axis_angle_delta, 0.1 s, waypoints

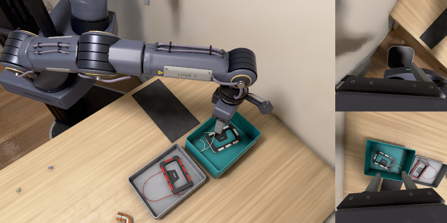R 674 -186 177, 3 -4 -100, -23 -97 3, 60. L 318 197 255, 0 0 -100, 0 -100 0, 110. Camera 636 -587 867, -16 47 -87, 95 32 0

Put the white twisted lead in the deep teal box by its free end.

right position: 0.1 0.0 1.4; rotation: 0.42 0.90 0.14 0.4
left position: 0.0 0.0 0.0
